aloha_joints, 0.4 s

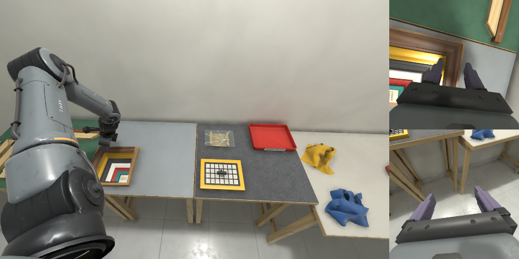R joints 0 66 -60 111 15 -5 -146, 382 -226 40, 68 52 -52, 67 -73 14, 94. L joints 10 107 -83 91 -37 -1 58, 14 760 95, -35 26 -90, 46 88 8, 50. Torso joints 543. Base. Head 63 49. Camera 196 70 824, 30 59 -75, 89 -45 0
[0.173, 1.868, -1.441, 1.590, -0.652, -0.026, 1.018, 0.53, -0.008, 1.155, -1.051, 1.946, 0.259, -0.090, -2.553, 1.00, 0.543, 0.000, 0.000, 0.000, 1.098, 0.850]

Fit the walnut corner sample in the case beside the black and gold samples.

[0.197, 2.053, -1.393, 1.794, -0.720, -0.021, 1.051, 0.53, -0.009, 1.157, -1.051, 1.949, 0.258, -0.091, -2.552, 1.00, 0.542, 0.000, 0.000, 0.000, 1.097, 0.850]
